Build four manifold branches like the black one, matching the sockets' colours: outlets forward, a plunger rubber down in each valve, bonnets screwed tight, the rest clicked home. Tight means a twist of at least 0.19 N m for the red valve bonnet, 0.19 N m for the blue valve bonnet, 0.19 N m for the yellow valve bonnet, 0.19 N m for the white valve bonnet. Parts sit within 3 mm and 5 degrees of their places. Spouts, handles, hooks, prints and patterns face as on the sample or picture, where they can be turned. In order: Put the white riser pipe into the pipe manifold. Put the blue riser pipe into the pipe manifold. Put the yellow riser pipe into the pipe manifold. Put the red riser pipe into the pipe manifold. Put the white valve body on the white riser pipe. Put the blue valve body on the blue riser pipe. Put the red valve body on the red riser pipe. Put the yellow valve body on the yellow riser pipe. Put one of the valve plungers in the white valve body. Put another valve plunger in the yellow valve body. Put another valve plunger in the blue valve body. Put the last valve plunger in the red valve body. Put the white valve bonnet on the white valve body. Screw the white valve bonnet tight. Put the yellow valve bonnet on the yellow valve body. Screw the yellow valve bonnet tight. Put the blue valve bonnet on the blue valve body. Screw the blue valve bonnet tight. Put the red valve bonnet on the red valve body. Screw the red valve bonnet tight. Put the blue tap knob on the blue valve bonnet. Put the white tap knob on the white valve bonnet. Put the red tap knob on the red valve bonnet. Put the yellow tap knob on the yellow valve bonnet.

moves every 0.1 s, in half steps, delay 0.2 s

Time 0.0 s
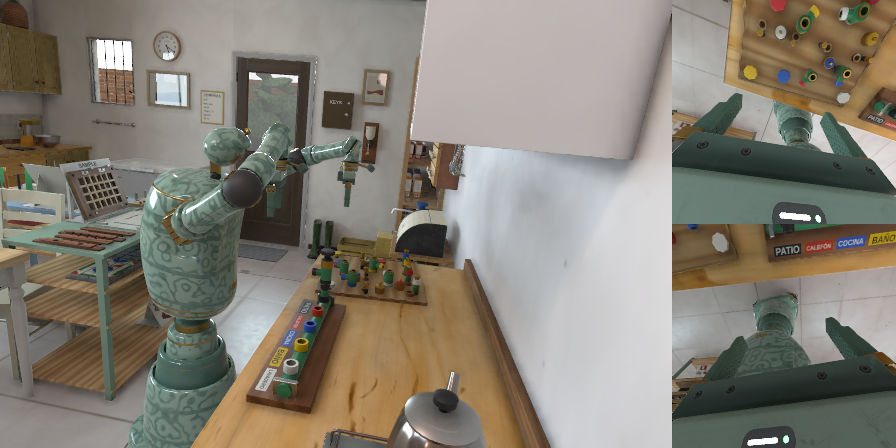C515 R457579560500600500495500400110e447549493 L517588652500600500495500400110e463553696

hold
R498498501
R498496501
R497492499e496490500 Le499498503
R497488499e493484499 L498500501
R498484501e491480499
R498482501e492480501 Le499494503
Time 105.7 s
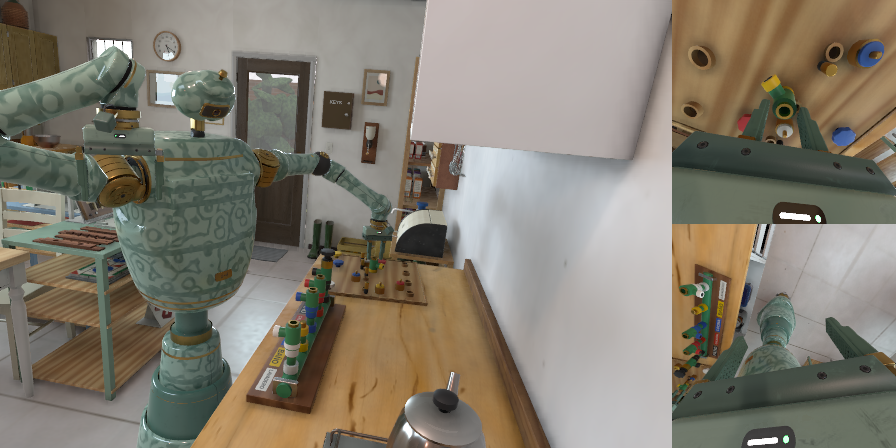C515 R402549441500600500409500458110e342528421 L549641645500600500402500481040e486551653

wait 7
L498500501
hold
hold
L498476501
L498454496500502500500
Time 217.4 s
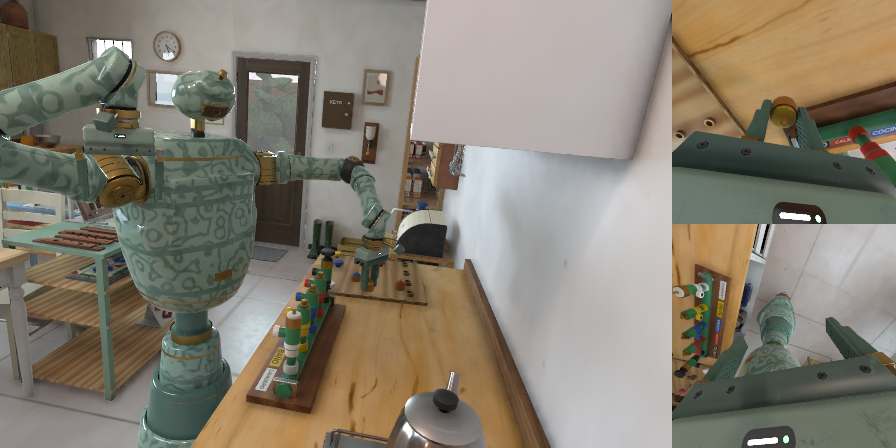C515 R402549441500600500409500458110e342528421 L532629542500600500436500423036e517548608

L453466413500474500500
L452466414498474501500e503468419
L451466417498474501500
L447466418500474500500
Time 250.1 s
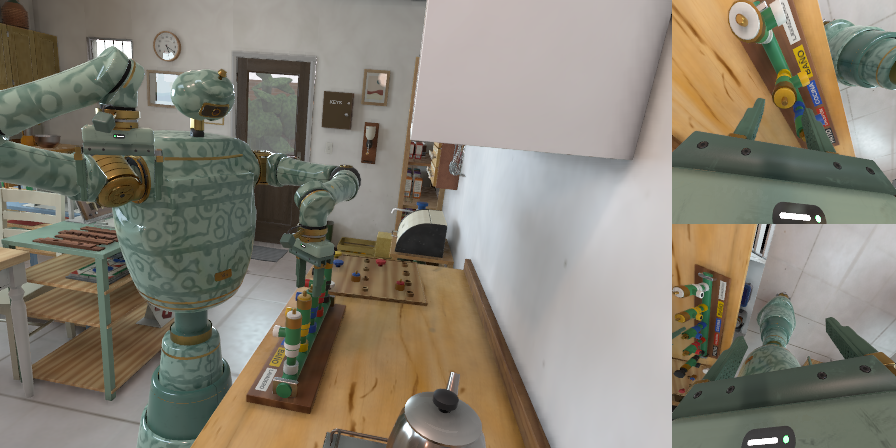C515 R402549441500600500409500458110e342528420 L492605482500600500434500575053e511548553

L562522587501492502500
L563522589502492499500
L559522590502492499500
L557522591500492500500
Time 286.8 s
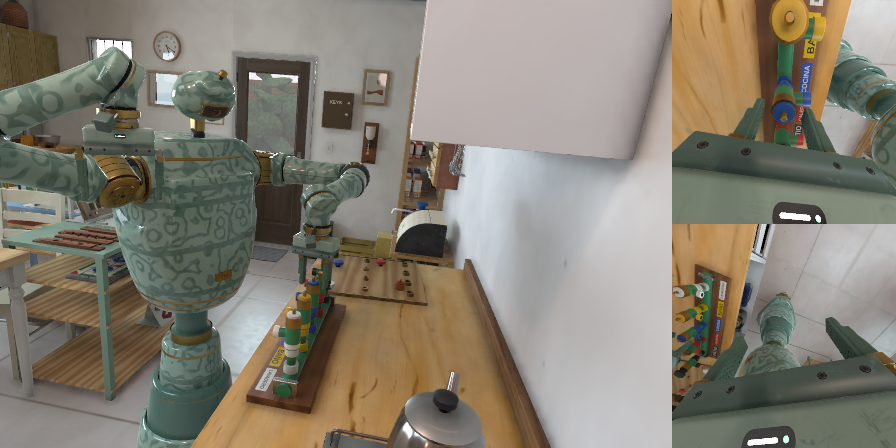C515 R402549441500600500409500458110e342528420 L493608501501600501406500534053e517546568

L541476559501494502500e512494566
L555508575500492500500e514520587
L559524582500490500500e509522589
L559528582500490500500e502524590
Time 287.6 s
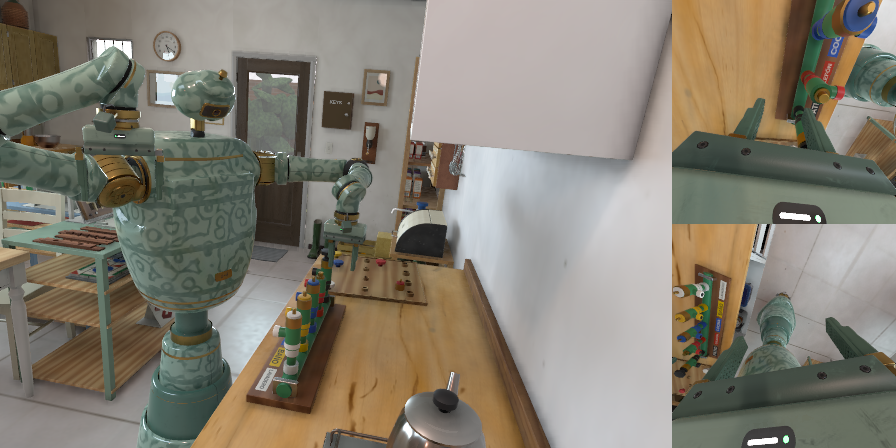C515 R402549441500600500409500458110e342528420 L514610530500600500403500523053e518549602

L559528580500490500500
L559530582502492499500
L559530580502492499500
L559528580499490498500
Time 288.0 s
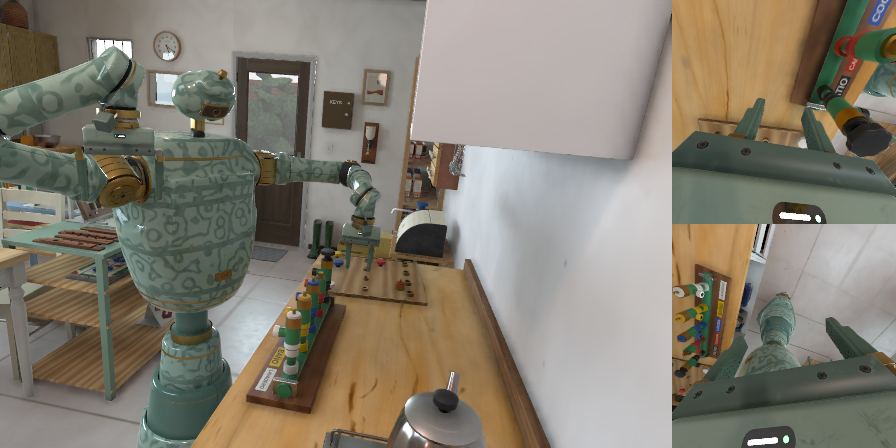C515 R402549441500600500409500458110e342528420 L527616548499600500401499516053e514553618

L559528580499490498500
L559528582502492499500
L559528582502492499500
L561528579499490498500
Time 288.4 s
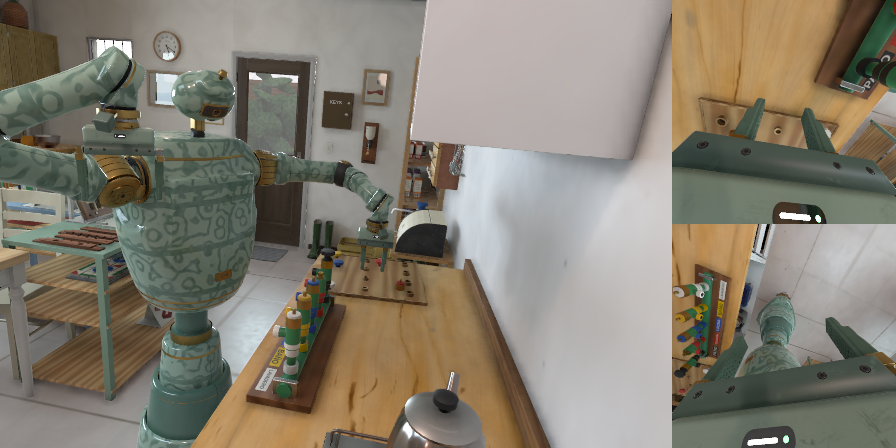C515 R402549441500600500409500458110e342528420 L541623566500600501400500509053e508555629

L559530580499490498500
L559528580500490500500
L559528580500490500500
L558530578499492498500
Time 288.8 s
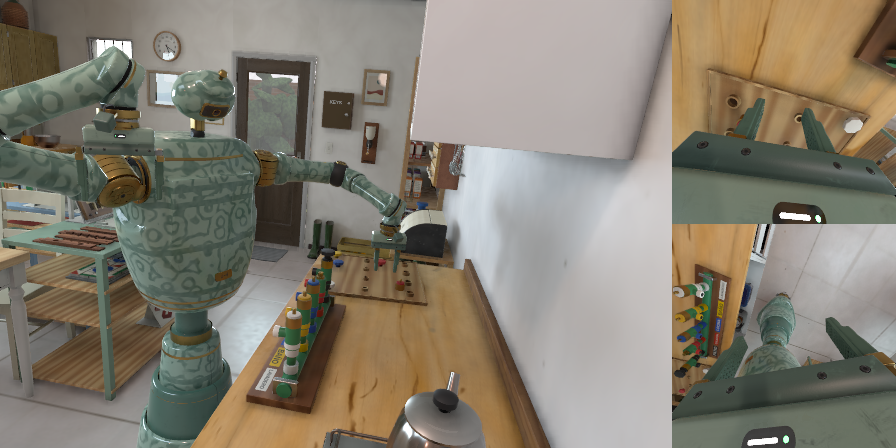C515 R402549441500600500409500458110e342528420 L554629584499600500400499502053e505556634

L558530578501492497500
L556530574502492499500
L543534556500492500500
L527536534499494498500e510510483
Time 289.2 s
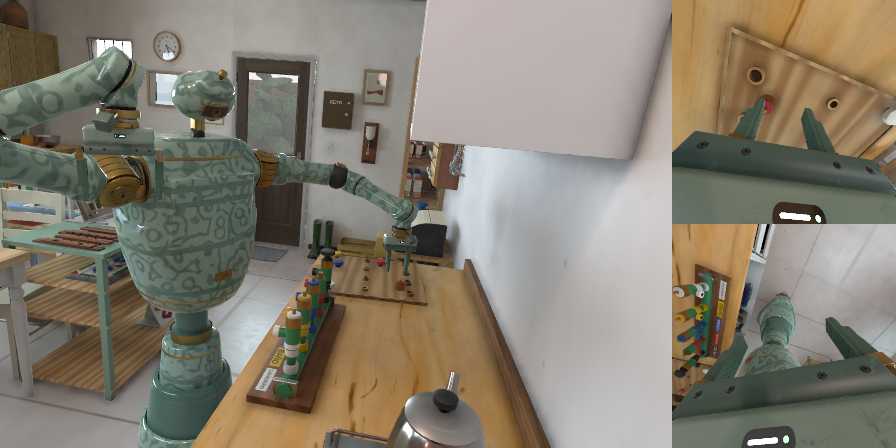C515 R402549441500600500409500458110e342528420 L566636602499600501400499496053e505559633

L513522516
hold
hold
hold
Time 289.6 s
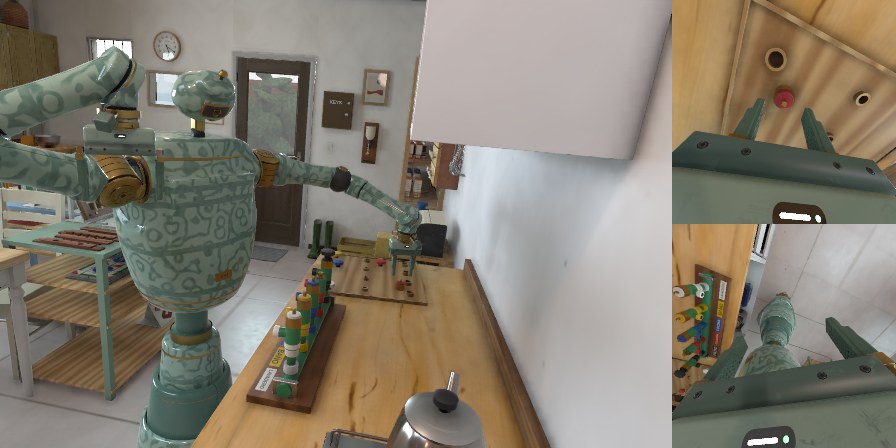C515 R402549441500600500409500458110e342528420 L570641606500600500400500493053e507560630

hold
hold
L501498497
hold
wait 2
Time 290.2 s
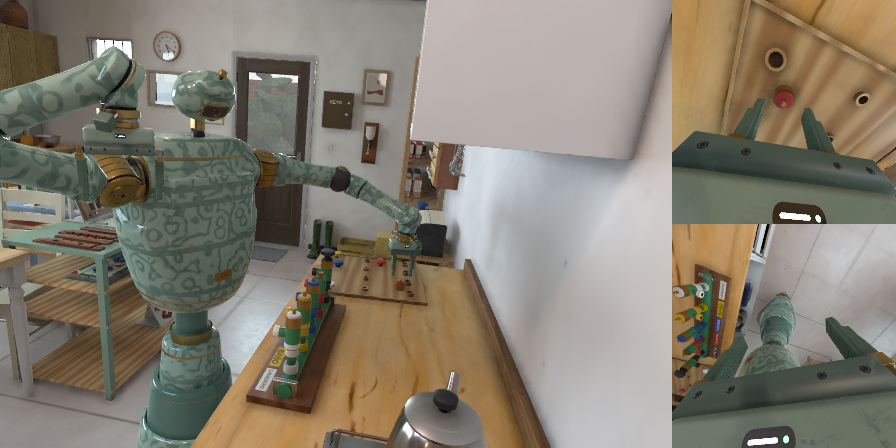C515 R402549441500600500409500458110e342528420 L570641606500600500400500493053e507560630

L498518501
L498536501
L500544500
L500542500
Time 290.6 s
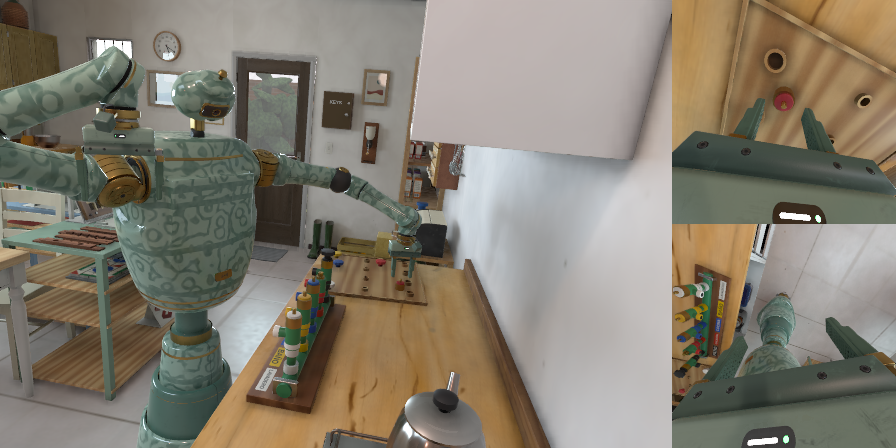C515 R402549441500600500409500458110e342528420 L570645606500600500400500493053e507562629

L500532500
L500520500
L499510503502500499500
L500504500
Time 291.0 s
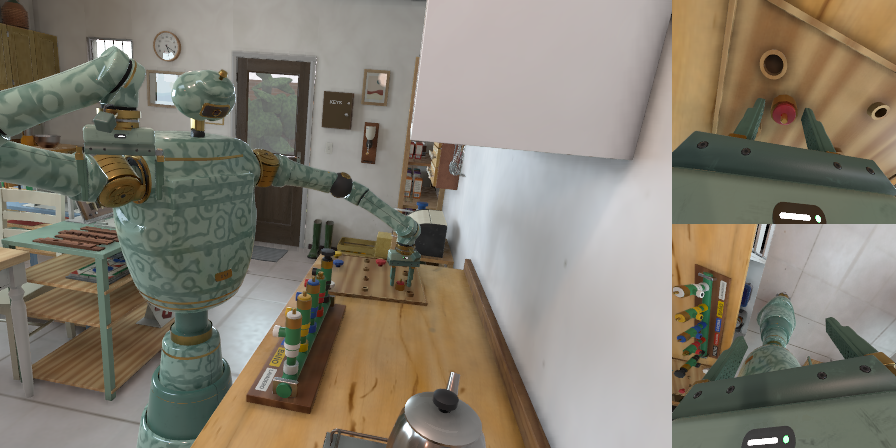C515 R402549441500600500409500458110e342528420 L570652606500600500400500493053e508566626

L500500500
hold
L498498501500500500460
L500500500500500500460
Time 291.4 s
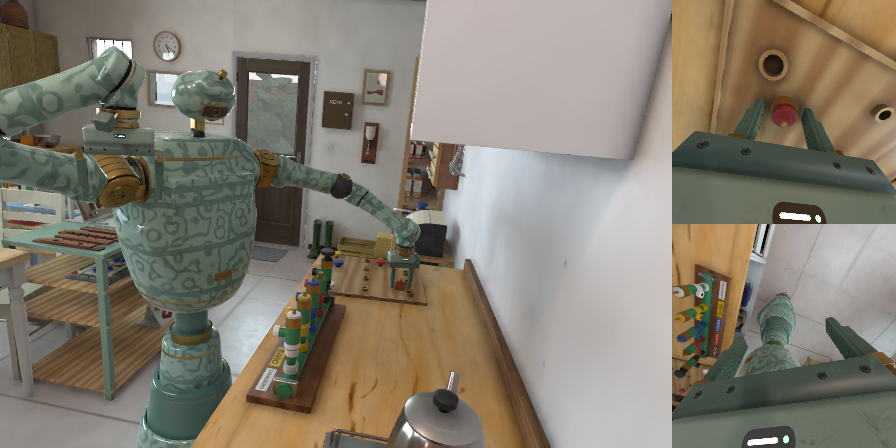C515 R402549441500600500409500458110e342528420 L570653606500600501400500493053e508566626

L500500500500500500460
hold
hold
hold
hold
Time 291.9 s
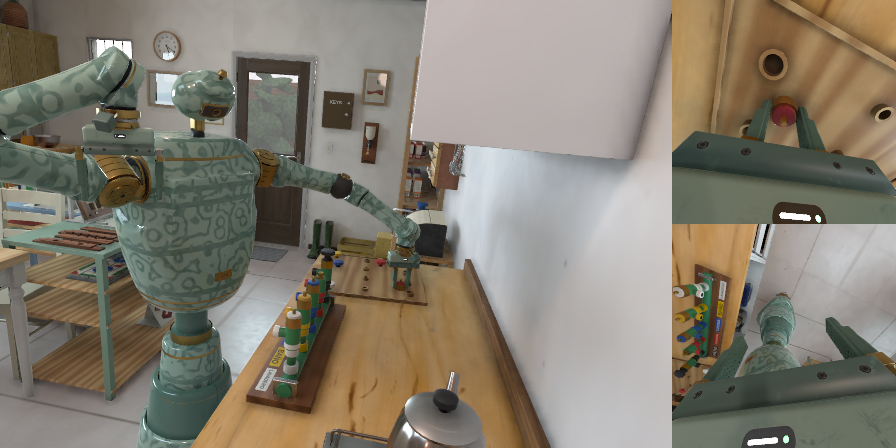C515 R402549441500600500409500458110e342528420 L570653606500600501400500493036e508566626

hold
L500476500
L496452495500498500500
L482450471500488500500
L466460443498476501500
L456464425498468501500
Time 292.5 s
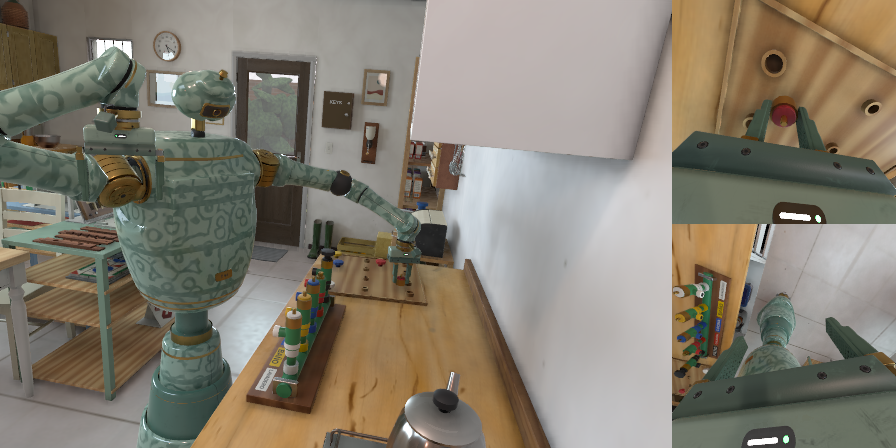C515 R402549441500600500409500458110e342528420 L569646603500600501401501489036e507562629

L453462418501464502500
L450460415501462502500
L445460414498462501500e509484490
L443460415498462501500e510482487
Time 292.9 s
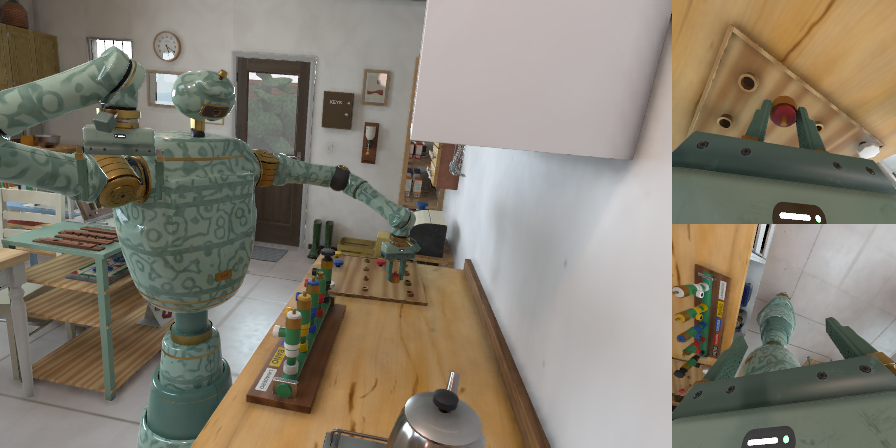C515 R402549441500600500409500458110e342528420 L559637586500600501407501464036e507559630

L442460416499462503500e512486482
L441460418501462502500e514488477
L439460421500462500500e516488472
L438460424498464501500e518486469
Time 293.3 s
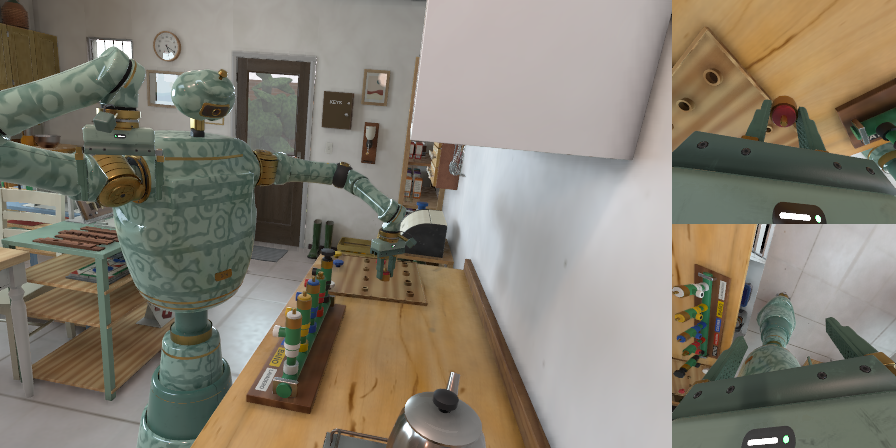C515 R402549441500600500409500458110e342528420 L546629568500600501421501438036e509556627

L435460425499464503500
L432460429501462502500
L431460431500462500500
L426460435498462501500
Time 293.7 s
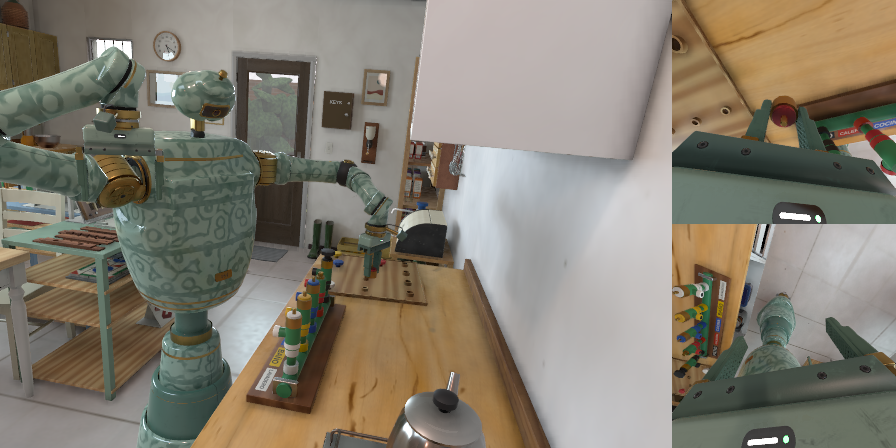C515 R402549441500600500409500458110e342528420 L532620551500600501442501419036e513552619

L423460439499462503500
L419460440501462502500
L417462441500462500500
L418462443500462500500
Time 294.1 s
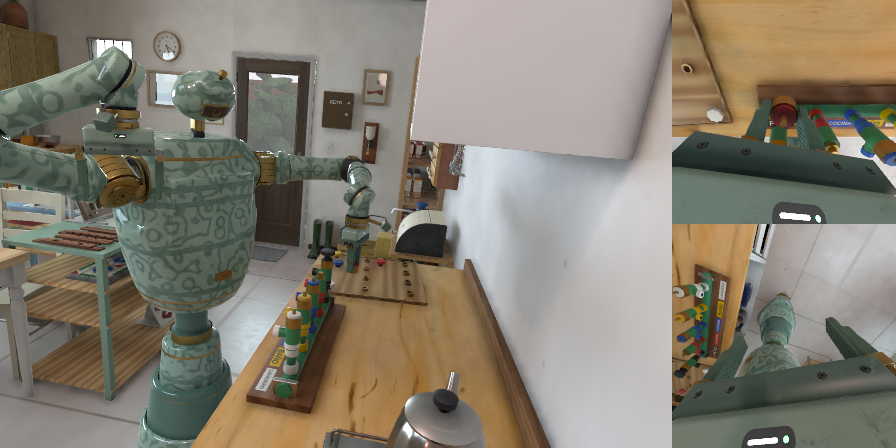C515 R402549441500600500409500458110e342528420 L516611537500600501467501406036e517546608

L421466446498464501500
L437484457499470503500
L457500470499478503500
L479504485500488500500
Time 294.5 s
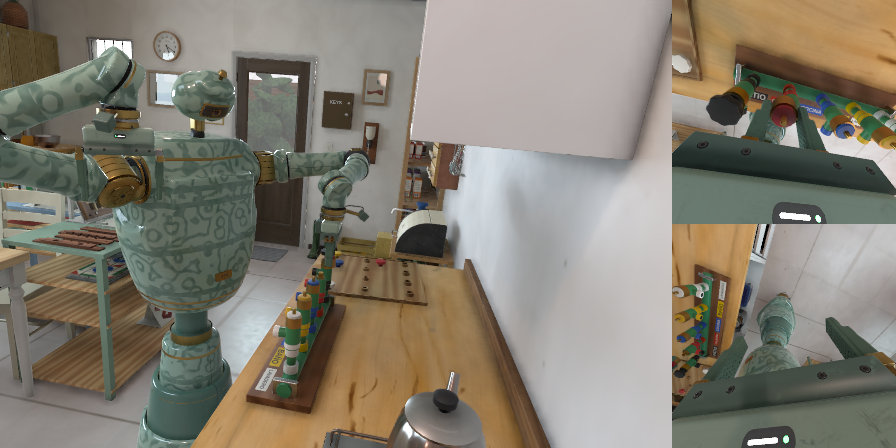C515 R402549441500600500409500458110e342528420 L499605525500600501493501400036e519539594

L494502496500496500500
hold
hold
hold
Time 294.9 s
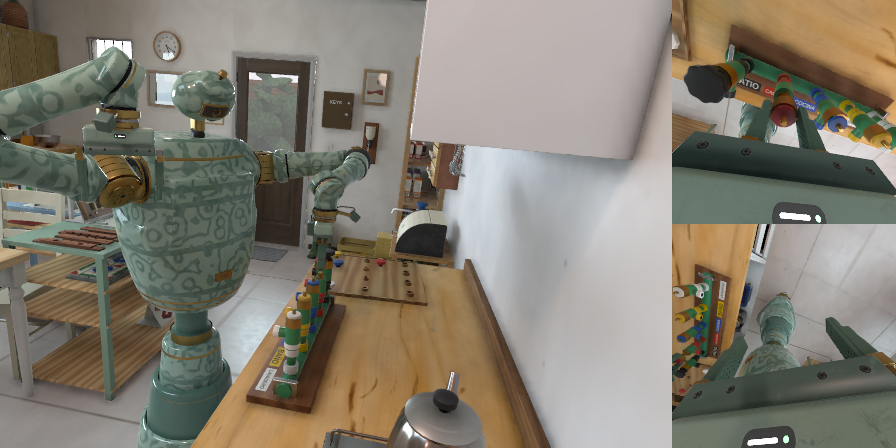C515 R402549441500600500409500458110e342528420 L496606523500600501498501400036e519538591

hold
L501514502
L501530502
L500530500
L500522500
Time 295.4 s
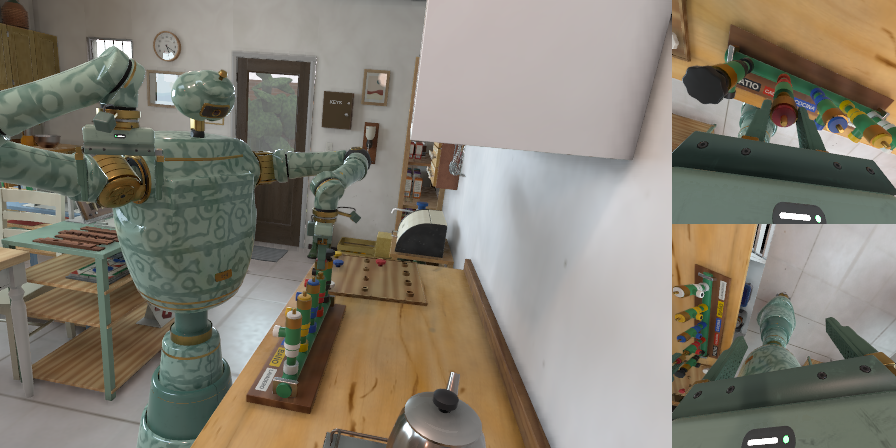C515 R402549441500600500409500458110e342528420 L497608523500600501498501400036e519541590

hold
hold
L500504500
hold
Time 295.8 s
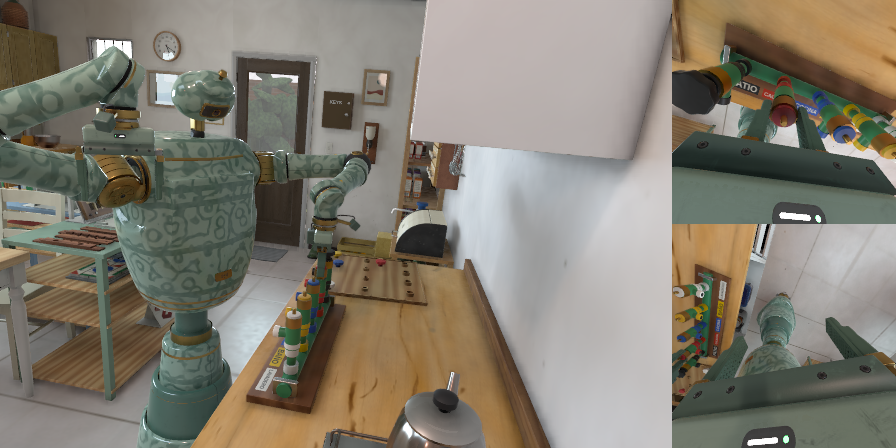C515 R402549441500600500409500458110e342528420 L497612523500600500498500400036e519542590

L500504500500508500500
L500504500500546500500
L500504500500586500500
L500504500498606501500
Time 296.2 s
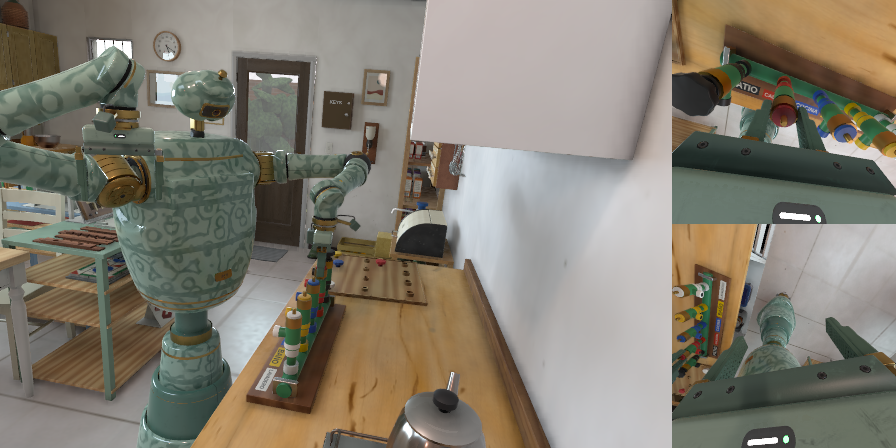C515 R402549441500600500409500458110e342528420 L497612523500600501483501401036e519543590

L500504500500610500500
L500502500500610500500
L500502500500610500500
L500502500498610501500
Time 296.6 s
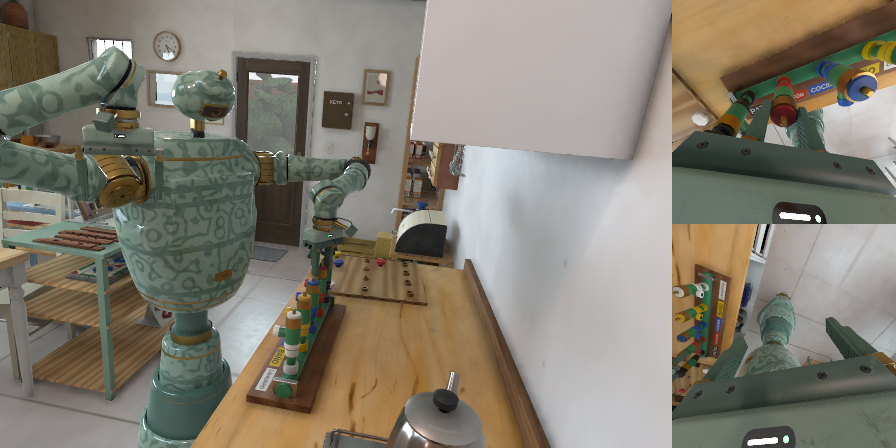C515 R402549441500600500409500458110e342528420 L497612523500600501417500444036e520548591

L500502500500610500500
L500502500500610500500e499534503
L500502500500612500500
L500502500500610500500
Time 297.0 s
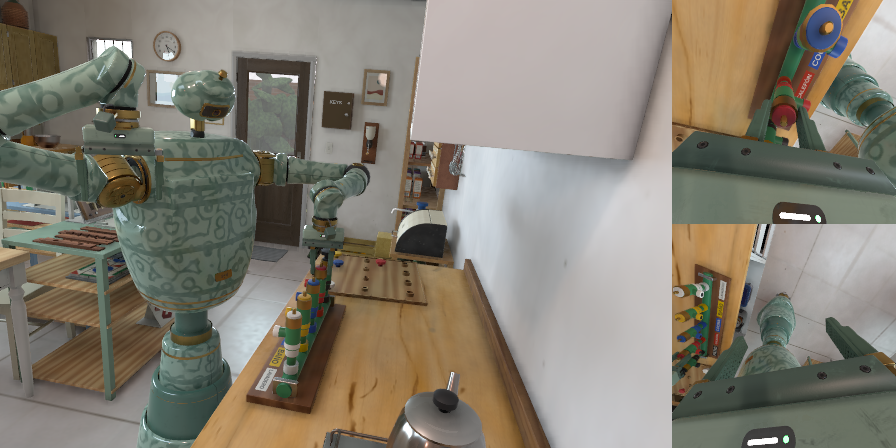C515 R402549441500600500409500458110e342528420 L497612523500600501403500524036e520554591

L500502500500610500500
L501502502500610500500
L501502502500610500500
L500502500500610500500
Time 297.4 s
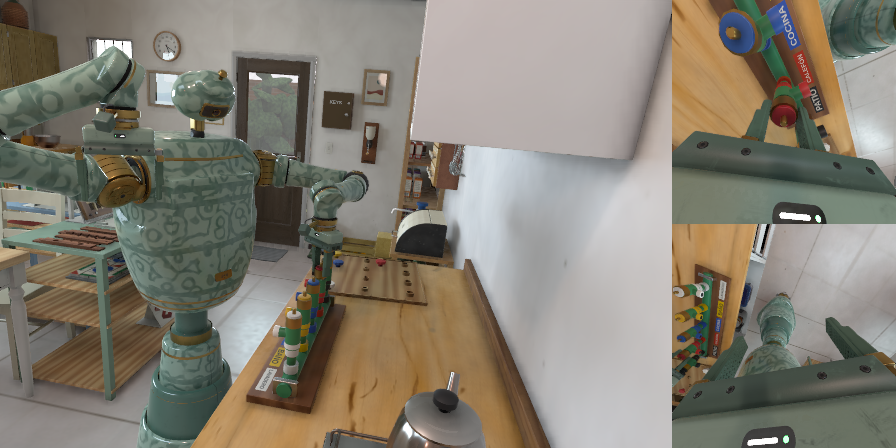C515 R402549441500600500409500458110e342528420 L497612523500600500453500588036e519560592

L500502500500612500500e494536500
L500502500500610500500
L500502500500610500500
L500502500500612500500
